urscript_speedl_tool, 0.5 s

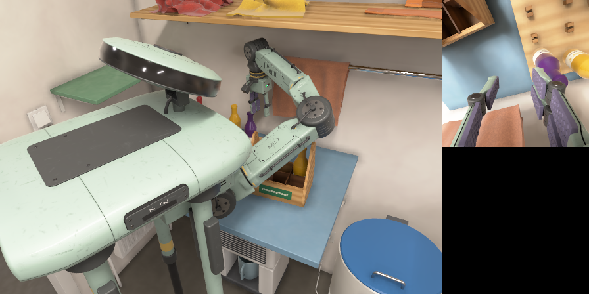R 121 585 1121, 8 99 7, -68 0 74, 46. Base. Camera 817, -4 56 83, 100 6 0

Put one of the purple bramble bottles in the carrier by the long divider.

speedl(in_tool([-0.032, 0.131, 0.008, 0.08, -0.05, 0.63]), a=5)
rq_move(158)
set_base([0.000, 0.000, 0.000])
